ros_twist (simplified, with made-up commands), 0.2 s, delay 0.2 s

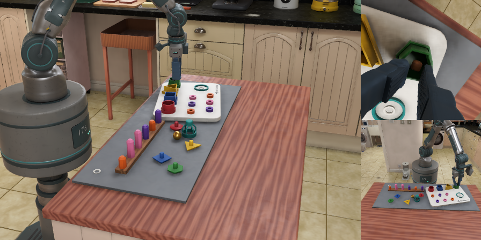R 463 275 73, -3 12 -99, -16 98 12, 18. Base. Camera 858 -1307 669, -21 87 -44, 97 23 0

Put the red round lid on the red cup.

twist: {linear: {x: 0.002, y: 0.006, z: 0.018}, angular: {x: 0.00, y: 0.00, z: 0.00}}
gripper: {position: 0.020}
cmd_vel: {linear: {x: 0.000, y: 0.000}, angular: {z: 0.00}}
